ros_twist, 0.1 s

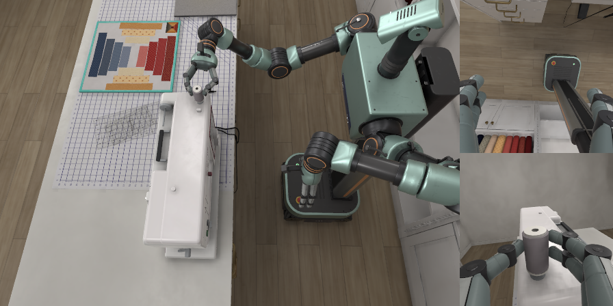R 650 44 1321, 13 99 -10, 99 -14 -1, 27, tips 0 -23 145, 12 21 147, -12 22 146. L 314 327 1246, 0 0 -100, 0 -100 0, 126, tips 0 75 145, 12 -74 147, -12 -74 147. Camera 502 636 2171, 4 -40 -92, -100 -3 -4

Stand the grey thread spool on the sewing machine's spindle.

right_twist: {linear: {x: 0.000, y: -0.002, z: -0.023}, angular: {x: 0.00, y: 0.00, z: 0.00}}
right_gripper: {position: 0.012}
right_thumb: {thumb_x: 0.000, thumb_y: 0.000, thumb_z: 0.000}
right_index: {index_x: 0.000, index_y: 0.000, index_z: 0.000}
right_middle: {middle_x: 0.000, middle_y: 0.000, middle_z: 0.000}
left_twist: {linear: {x: 0.000, y: 0.000, z: 0.000}, angular: {x: 0.00, y: 0.00, z: 0.00}}
left_gripper: {position: 0.126}
left_thumb: {thumb_x: 0.000, thumb_y: 0.000, thumb_z: 0.000}
left_index: {index_x: 0.000, index_y: 0.000, index_z: 0.000}
left_middle: {middle_x: 0.000, middle_y: 0.000, middle_z: 0.000}
